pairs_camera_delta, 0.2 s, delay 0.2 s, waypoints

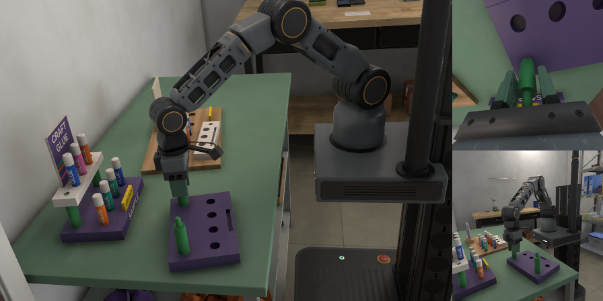R -110 87 1076, 10 86 49, 2 49 -87, 33. Base. Camera 678, -10 -86 -49

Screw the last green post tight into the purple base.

position x=+0 y=+0 z=+0 rotation rx=+0.0 ry=+0.1 rz=+0.1 grip=-12 | base forward=+0 left=+0 turn_left=+0.0
